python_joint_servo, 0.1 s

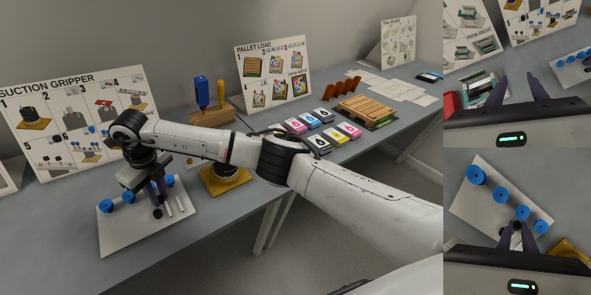R joints 68 -2 -72 65 -118 96 22, 499 40 25, 0 0 -100, 63 -78 0, 23. L joints 29 100 -23 123 -94 60 27, 456 407 212, 54 -5 -84, -10 -100 0, 55. Torso joints 349. Base. Camera 148 -28 522, 68 -24 -69, -34 -94 0
right.servo_j([1.180, -0.028, -1.254, 1.129, -2.067, 1.679, 0.387])
right.gripper.move(0.023)
left.servo_j([0.513, 1.744, -0.408, 2.151, -1.636, 1.055, 0.471])
left.gripper.move(0.055)
torso.move(0.349)
base.move(0.000, 0.000, 0.000)

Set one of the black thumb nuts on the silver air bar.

right.servo_j([1.211, -0.025, -1.239, 1.149, -2.044, 1.714, 0.383])
right.gripper.move(0.000)
